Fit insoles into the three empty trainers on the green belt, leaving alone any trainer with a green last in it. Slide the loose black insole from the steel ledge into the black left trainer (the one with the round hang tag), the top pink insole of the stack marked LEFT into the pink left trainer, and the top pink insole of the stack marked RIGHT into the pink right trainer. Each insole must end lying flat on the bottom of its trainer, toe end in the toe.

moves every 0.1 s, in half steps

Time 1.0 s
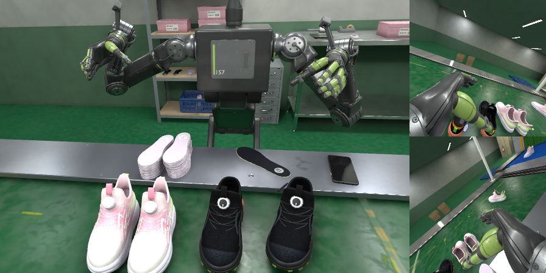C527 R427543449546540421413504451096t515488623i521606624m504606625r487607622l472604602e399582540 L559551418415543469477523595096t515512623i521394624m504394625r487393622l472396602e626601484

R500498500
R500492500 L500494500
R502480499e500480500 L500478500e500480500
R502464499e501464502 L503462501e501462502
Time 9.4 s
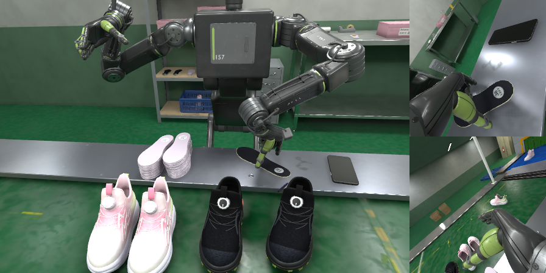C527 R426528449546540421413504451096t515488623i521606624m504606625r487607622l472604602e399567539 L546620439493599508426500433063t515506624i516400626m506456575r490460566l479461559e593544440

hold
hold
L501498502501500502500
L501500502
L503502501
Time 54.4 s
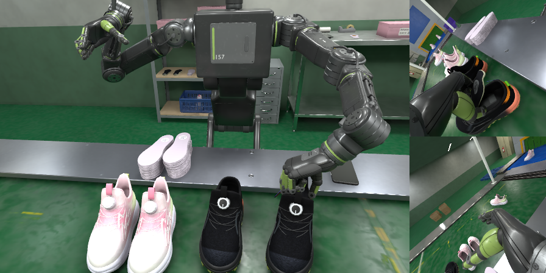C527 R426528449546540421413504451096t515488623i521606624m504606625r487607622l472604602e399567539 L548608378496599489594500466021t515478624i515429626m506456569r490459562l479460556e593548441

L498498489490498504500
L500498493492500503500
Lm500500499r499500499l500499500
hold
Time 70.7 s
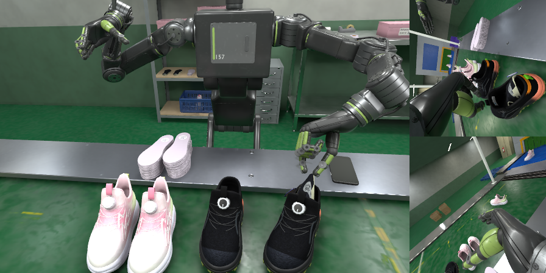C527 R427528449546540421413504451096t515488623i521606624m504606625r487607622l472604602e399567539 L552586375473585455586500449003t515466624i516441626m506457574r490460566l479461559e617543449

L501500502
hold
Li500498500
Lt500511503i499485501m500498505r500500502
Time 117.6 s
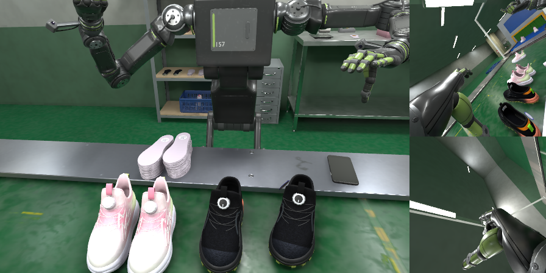C527 R424481428509402483534519408072t515488623i515605624m506544574r490540566l479539560e407569520 L585554408449577462562563546096t515536606i521370607m504370608r487369604l469376584e656521502

R432588399547500435500
R449610397553498438500e513508475
R470628400558494442500e513506473
R495640409562490449500e512504474
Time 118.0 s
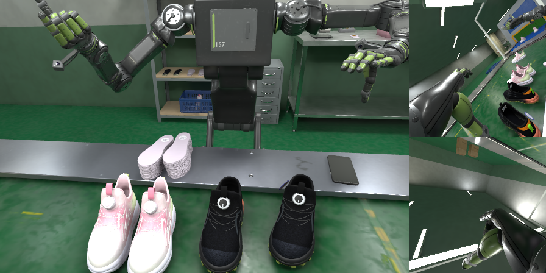C527 R411505404468421447549534420072t515488623i515605624m506544574r490540566l479539560e410570514 L584553408449577462562563546096t515536606i521370607m504370608r487369604l469376584e656520502

R515650419564486452500e510502475
R537656432567482456500e511502472
R552656444568478457500e511498465
R562656452571478451500e512492455
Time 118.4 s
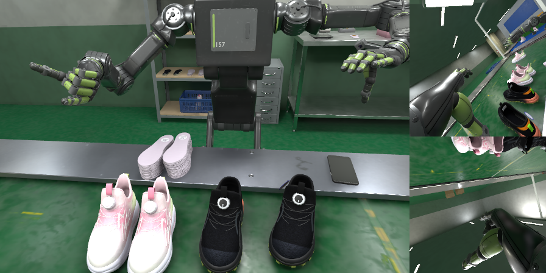C527 R416537387458463417568547444072t515488623i515605624m506544574r490540566l479539560e413571508 L585554408449577462562563546096t515536606i521370607m504370608r487369604l469376584e656521502

R563648458575482446500
R558628468574488444500
R549600481567496448500e516472435
R547574492562500456500e514466439
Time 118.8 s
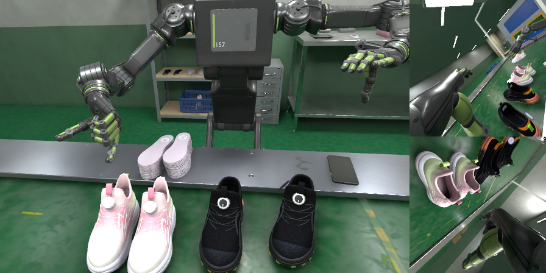C527 R430570378467527410591536477072t515488623i515605624m506544574r490540566l479539560e417567495 L585554408449577462562563546096t515536606i521370607m504370608r487369604l469376584e656521503

R543556504560500460500e516464443
R541540512554502466500e515466448
R537528514550502471500e515464453
R532518517546502476500e514466455
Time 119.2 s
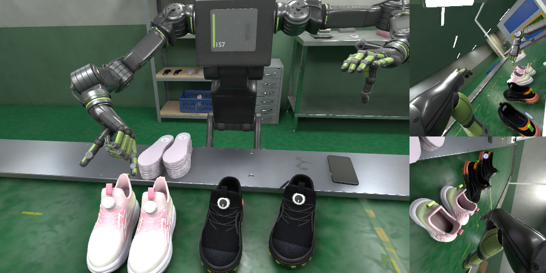C527 R441585380482573434598515489072t515488623i515605624m506544574r490540566l479539560e420560484 L585554408449577462562563546096t515536606i521370607m504370608r487369604l469376584e656520503

R526506519541504479500e513466461
R524500520539504483500e515470467
R519494519531502485500e512472471
R513494518526502488500e509476477
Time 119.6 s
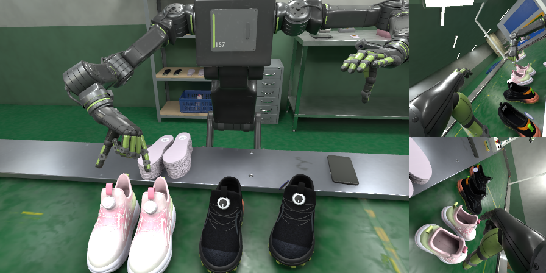C527 R447586385492591458599504489072t515488623i515605624m506544574r490540566l479539560e422553477 L585554408449577462562563546096t515536606i521370607m504370608r487369604l469376584e656520503

R510492515522502491500e511478479
R507492512517502494500e510482482
R505492508511502495500e507488489
R503494508508502497500
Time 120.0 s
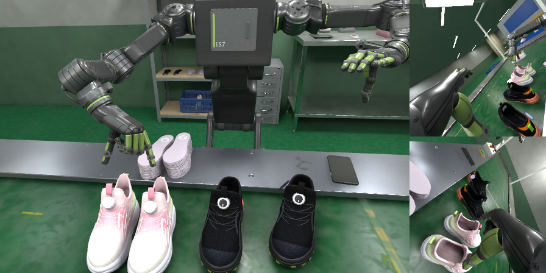C527 R450585387496596471599500488072t515488623i515605624m506544574r490540566l479539560e424550474 L585553408449577462562563546096t515536606i521370607m504370608r487369604l469376584e656520503

R500496504503500498500
hold
hold
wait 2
R498498504
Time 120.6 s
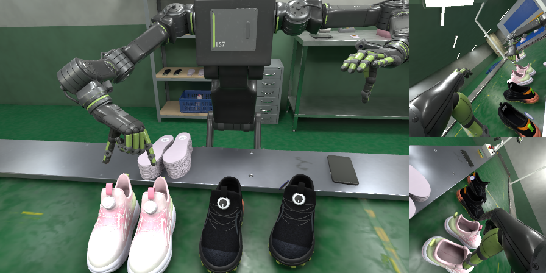C527 R450585388497596473599500488072t515488623i515605624m506544574r490540566l479539560e424549474 L585554408449577462562563546096t515536606i521370607m504370608r487369604l469376584e656520503

R499496506
hold
hold
R497498502
hold
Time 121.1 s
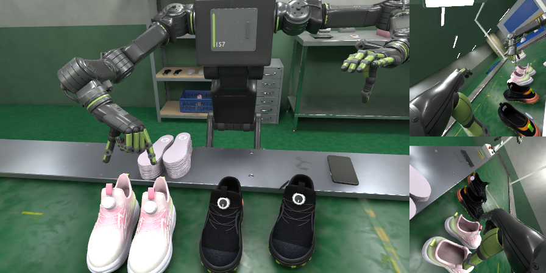C527 R450585388497596473599500488072t515488623i515605624m506544574r490540566l479539560e424550474 L585553408449577462562563546096t515536606i521370607m504370608r487369604l469376584e656520503

hold
hold
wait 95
R504524507500502500500t500505501i500494502
R509552511500506500500
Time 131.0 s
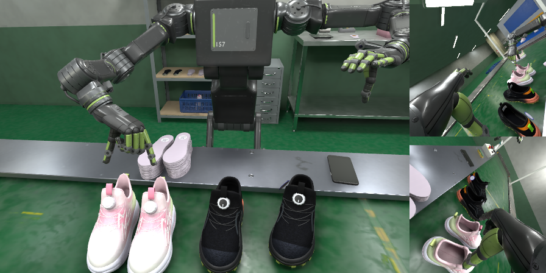C527 R450587388497596473599500487070t515489623i515604624m506544574r490540566l479539560e424551475 L585553408449577462562563546096t515536606i521370607m504370608r487369604l469376584e656520503

R511562514500506500500t500505501
R510558512500506500500i500497501r500500499l500500499
R505546508i499500500
R502532503t500502501i500499500m500500499
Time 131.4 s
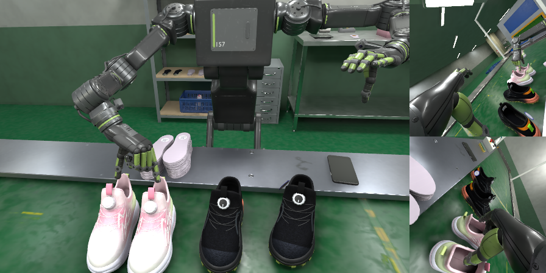C527 R452600390495596473599500483063t515494624i515599626m506544574r490540566l478539559e425557478 L585553408449577462562563546096t515536606i521370607m504370608r487369604l469376584e656520503

R500526500502500499500i500501500r500500499
R498526501m500500499l501501499
R498524501503500501500t500501500i500501500m500500499
R498524501
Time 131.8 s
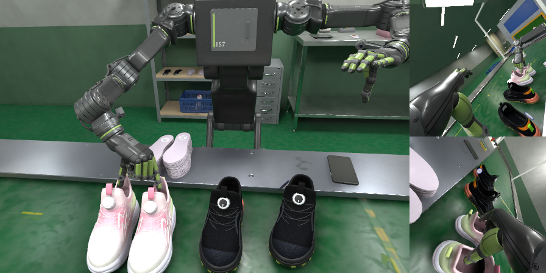C527 R452606390496597475599500483062t515495625i515600625m506544573r490540565l479539558e427559477 L585554408449577462562563546096t515536606i521370607m504370608r487369604l469376584e656520503

R498524501502500499500i500499500
R498522501502500499500r500500499
R498512501
Rt500499500m500500502r500500501l500500501
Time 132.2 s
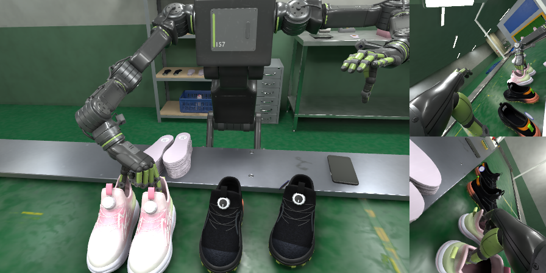C527 R452610390496597476599500483061t515495625i515599626m506544573r490540564l479540558e429559476 L585554408449577462562563546096t515536606i521370607m504370608r487369604l469376584e656520503

hold
R499498503
R499498506502500499500l500499501
R500498512509500499500
R501496521513500499500
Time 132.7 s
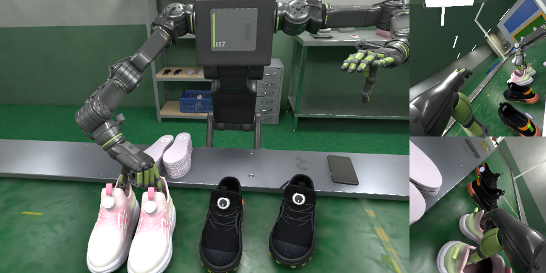C527 R452611391496598479599500483062t515494625i515599626m506544575r490540566l479539560e429559476 L585553408449577462562563546096t515536606i521370607m504370608r487369604l469376584e656520503

R507498526511498498500
R514498529
R516498530502498499500t501502500
R515498531
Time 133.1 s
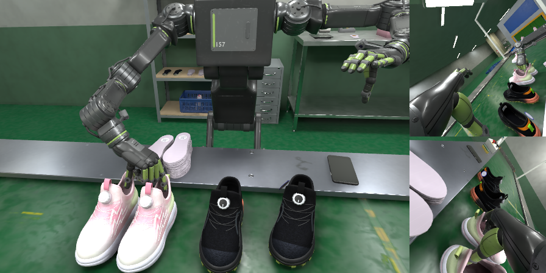C527 R455610396497599484599500484062t514495625i515599625m506544575r490540566l479539560e427561479 L585554408449577462562563546096t515536606i521370607m504370608r487369604l469376584e656520503

R516498530502498499500t501500499
R515498528502496499500e485504517
R515498528t501498499
R515498528i501501500
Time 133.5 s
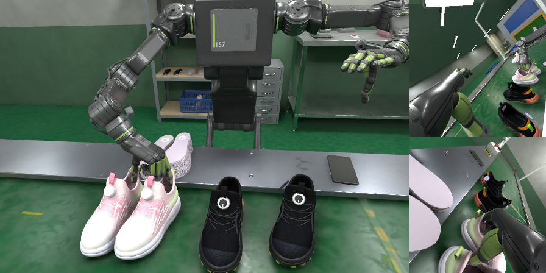C527 R458611402498599485599500486062t515495624i515599626m506544575r490540566l479539560e423563483 L585554408449577462562563546096t515536606i521370607m504370608r487369604l469376584e656520503

R518498529502498499500t501500500
R515498528
R515498528502498499500
R514498526502498499500
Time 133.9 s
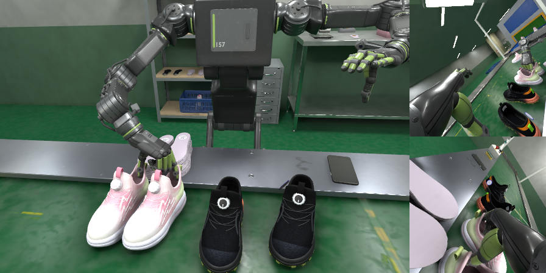C527 R462610408498599486599500488063t515494624i515599626m506544575r490540566l479539560e421565487 L585553408449577462562563546096t515536606i521370607m504370608r487369604l469376584e656520503

R509498518t502501501
R503498508500498500500
hold
hold
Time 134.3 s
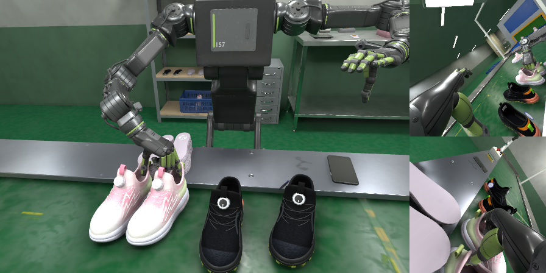C527 R463610410498599486599500489063t515494624i515600626m506544575r490540566l479539560e421565488 L585553408449577462562563546096t515536606i521370607m504370608r487369604l469376584e656520503

hold
R496496493
R494488487i500501499
R495464489t500501500i500500499
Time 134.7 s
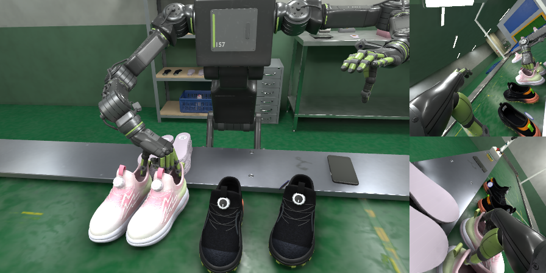C527 R463610408498599487599500489062t516494625i515600625m506544575r490540566l479539560e421564486 L585553408449577462562563546096t515536606i521370607m504370608r487369604l469376584e656520503

R497438495t499500500i499500500
R497426499
R498430501
R498456501i500499500
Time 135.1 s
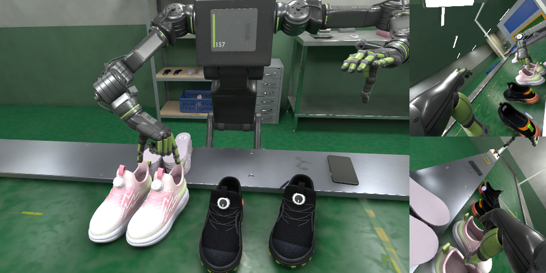C527 R463596407498599486599500489062t515494624i514600625m506544575r490540566l479539560e419560484 L585553408449577462562563546096t515536606i521370607m504370608r487369604l469376584e656520503

hold
hold
R499498503
hold
R500498507t500506500i501493500
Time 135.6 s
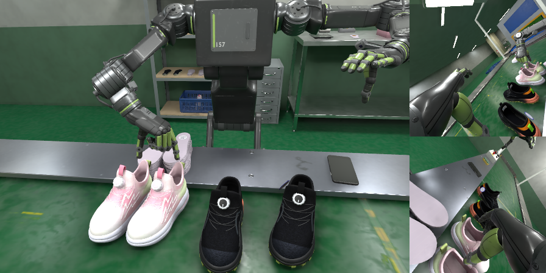C527 R463594407498599486599500489062t515494624i515599625m506544575r490540566l479539560e419559484 L585554408449577462562563546096t515536606i521370607m504370608r487369604l469376584e656520503

R506498536500502500500t500512500i501487500
R514500567502504499500i500489500
R516500582t500501500i500499500m500500499
R516500582502502499500t500501500i500499500r500500499l500501499
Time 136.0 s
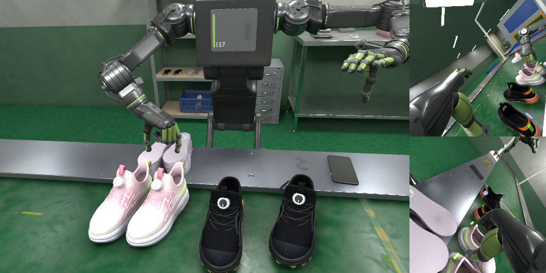C527 R465594419498599487599500487046t515505625i515588625m506544574r490540566l479539560e414561493 L585553408449577462562563546096t515536606i521370607m504370608r487369604l469376584e656520503

R518500581504502500500i500498500r500501500
R518500581504502500500r500500499
R518500581i500498500m500500499
R517502579502502499500r500500499e471490551
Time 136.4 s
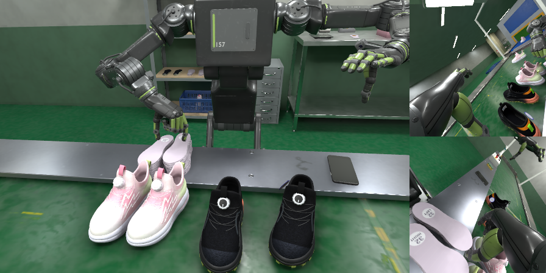C527 R469594436498599489599501486045t516505625i515586625m506544573r490540565l478540559e408562504 L585554408449577462562563546096t515536606i521370607m504370608r487369604l469376584e656521502

R514514567l501500499
R508526554i500499500m500500501r500500501l501499501
R507530548502500499500m500500501r500500501l501500500
R506528543m501500500r499500500
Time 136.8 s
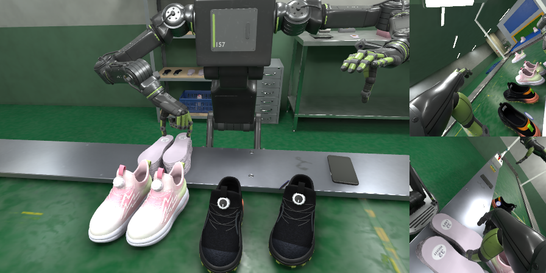C527 R472598448498599489599500485044t516505625i515585625m506544573r490540565l479539559e404561514 L585553408449577462562563546096t515536606i521370607m504370608r487369604l469376584e656521502

R503516527m500500499r500500499l500500499
R499504510m500500501r500500501l500500501
Rm499500500r501500500l500499500
Rt500502500i500501500m500500501r500500501l500500501
hold
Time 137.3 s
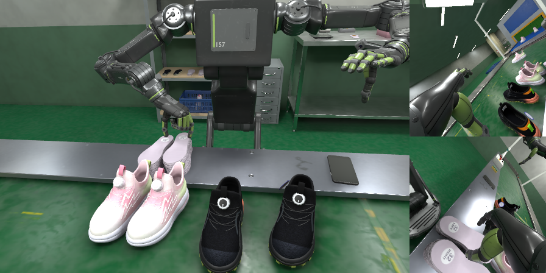C527 R472602452498599490599500485043t516506625i515585625m506544574r490540566l479539559e403561516 L585554408449577462562563546096t515536606i521370607m504370608r487369604l469376584e656521502

R499498503
R508508497t500503500i500497500
R525524487t500503500
R528528485t500503500
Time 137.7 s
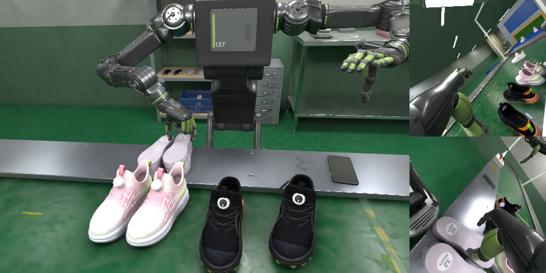C527 R476605450498599490599500485039t516509625i515583625m506544574r490540566l479539560e405563515 L585553408449577462562563546096t515536606i521370607m504370608r487369604l469376584e656521502

R515514493i500497500
Rt500509499i501490499m500500498r500500498l500500499
Rt500502500i500496500m499500500r500501500l501500500
Ri500503500m500500501r500500501
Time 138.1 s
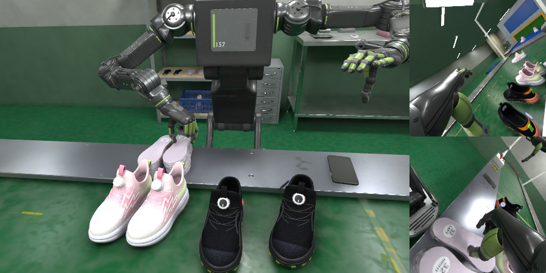C527 R477606450498599490599500485031t516514624i516577625m506544573r490540565l479539559e406565513 L585553408449577462562563546096t515536606i521370607m504370608r487369604l469376584e656521502

Rt499497500r500500501l500500501
hold
hold
R499502503
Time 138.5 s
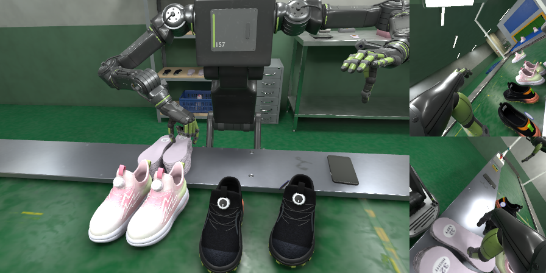C527 R477606450498599490599500485036t515512624i515582625m506544575r490540566l478539560e406565513 L585554408449577462562563546096t515536606i521370607m504370608r487369604l469376584e656521502

R499504503
hold
R498502501
R498504501
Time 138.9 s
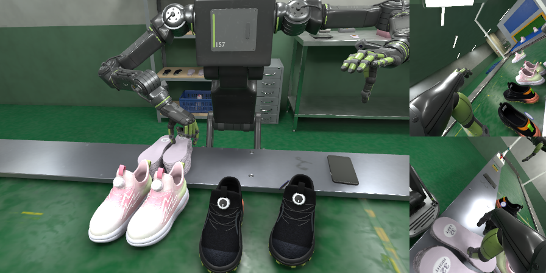C527 R477607450498599490599500485036t515512624i515582625m506544575r490540566l478539560e407565513 L585554408449577462562563546096t515536606i521370607m504370608r487369604l469376584e656521502

R499504503
R499502503
R499502503
R498502501
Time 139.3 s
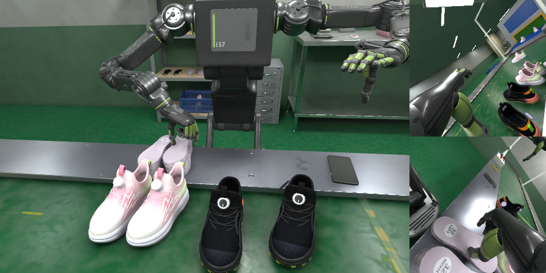C527 R477608450498599490599500485036t515512624i515582625m506544575r490540566l478539560e407566514 L585554408449577462562563546096t515536606i521370607m504370608r487369604l469376584e656521502

R498504501
R499498503
hold
hold
hold
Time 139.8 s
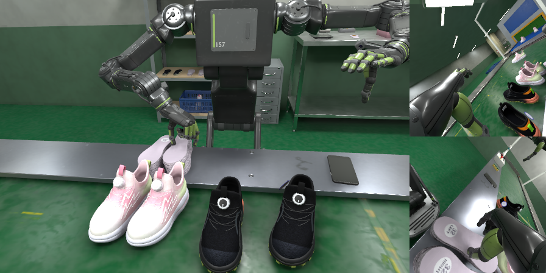C527 R477608450498599490599500485037t515511624i515582625m506544575r490540566l478539560e407566514 L585554408449577462562563546096t515536606i521370607m504370608r487369604l469376584e656521502

hold
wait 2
R492496503
R486494504
R482496505
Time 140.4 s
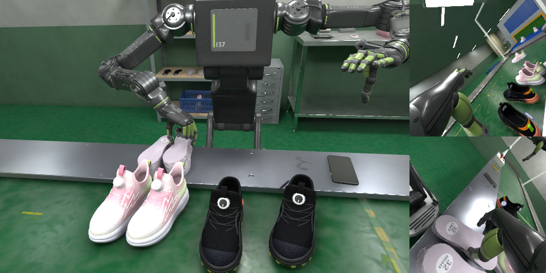C527 R475608450498599490599500485037t515511624i515582625m506544575r490540566l478539560e406565514 L585554408449577462562563546096t515536606i521370607m504370608r487369604l469376584e656521502

R482500505
R488504503
R497506502
R498508501
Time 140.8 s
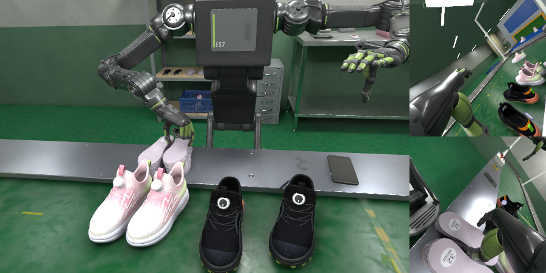C527 R473609450498599490599500485036t515512624i515582625m506544575r490540566l478539560e405564516 L585553408449577462562563546096t515536606i521370607m504370608r487369604l469376584e656521502

R498510501
Rt501499500
hold
R497508502t501499501
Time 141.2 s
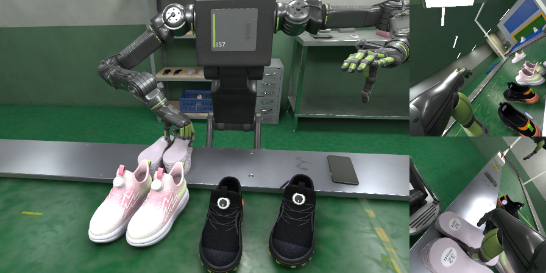C527 R473609450497599490599501485036t514512624i515582625m506544575r490540566l478539560e405564516 L585553408449577462562563546096t515536606i521370607m504370608r487369604l469376584e656521502

hold
hold
Rt502499500
hold
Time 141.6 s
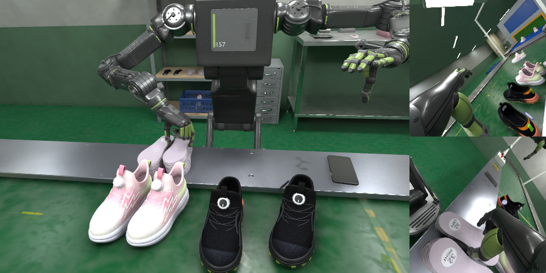C527 R473609450497599489599501485036t514512624i515582625m506544575r490540566l478539560e405564516 L585554408449577462562563546096t515536606i521370607m504370608r487369604l469376584e656521502

hold
hold
Rt502498501
hold
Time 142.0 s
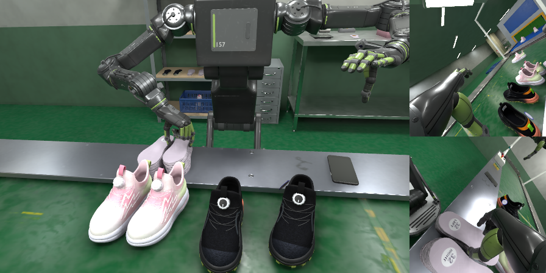C527 R473609450497599489599501485036t514512624i515582625m506544575r490540566l478539560e405564516 L585553408449577462562563546096t515536606i521370607m504370608r487369604l469376584e656521502

hold
Rt503498500
Rt503499500
hold
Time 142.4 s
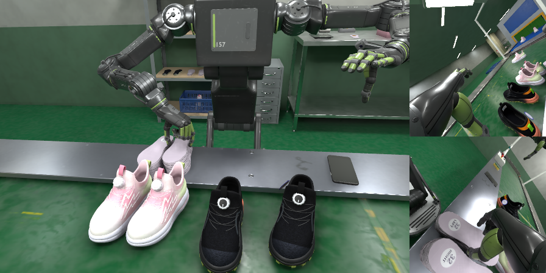C527 R473609450497599489599501485037t515511624i515582625m506544575r490540566l478539560e405564516 L585553408449577462562563546096t515536606i521370607m504370608r487369604l469376584e656521502

hold
hold
hold
hold
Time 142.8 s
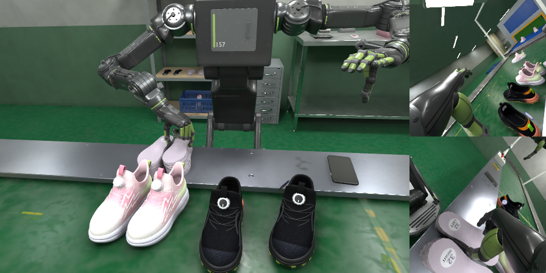C527 R473609450497599489599501485037t515511624i515582625m506544575r490540566l478539560e405564516 L585553408449577462562563546096t515536606i521370607m504370608r487369604l469376584e656521502

hold
hold
hold
hold
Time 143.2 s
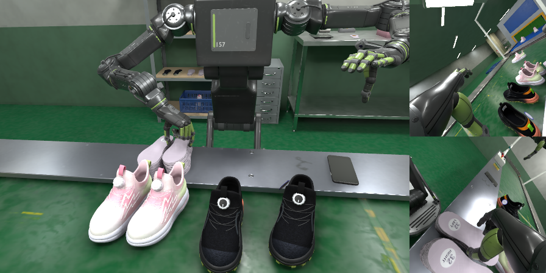C527 R473609450497599489599501485037t515511624i515582625m506544575r490540566l478539560e405564516 L585553408449577462562563546096t515536606i521370607m504370608r487369604l469376584e656521502

Rt502500500
hold
Rt502501501
hold
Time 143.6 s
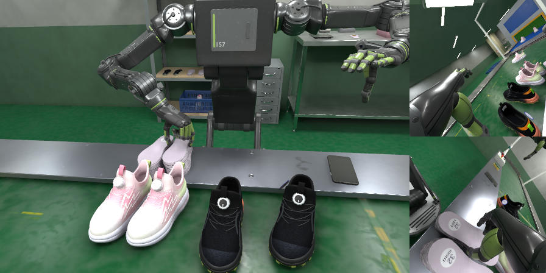C527 R473609450497599489599501485037t515511624i515582625m506544575r490540566l478539560e405564516 L585553408449577462562563546096t515536606i521370607m504370608r487369604l469376584e656521502

hold
hold
Rt501500500
hold
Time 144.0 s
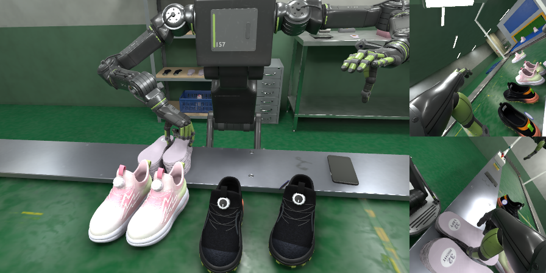C527 R473609450497599489599501485036t515512625i515582625m506544575r490540566l478539560e405564516 L585553408449577462562563546096t515536606i521370607m504370608r487369604l469376584e656521502

hold
hold
hold
hold
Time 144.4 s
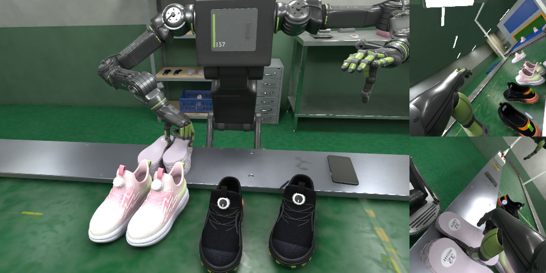C527 R473609450497599489599501485036t515512625i515582625m506544575r490540566l478539560e405564516 L585553408449577462562563546096t515536606i521370607m504370608r487369604l469376584e656521502

hold
hold
hold
hold
